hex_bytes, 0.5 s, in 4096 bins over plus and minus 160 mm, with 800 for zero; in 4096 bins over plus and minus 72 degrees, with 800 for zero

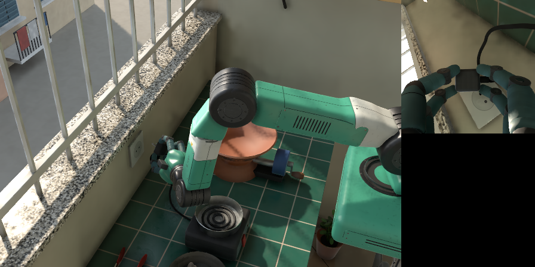R -94 912 1055, -36 24 90, -41 83 -38, 23, tips 19 -19 145, 18 20 145, -18 24 146, -18 -25 146. Camera 1073, 1 62 78, 100 -2 0

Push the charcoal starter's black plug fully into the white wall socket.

7368957BA8CC65954EEE8800800800800800800800800800800800800
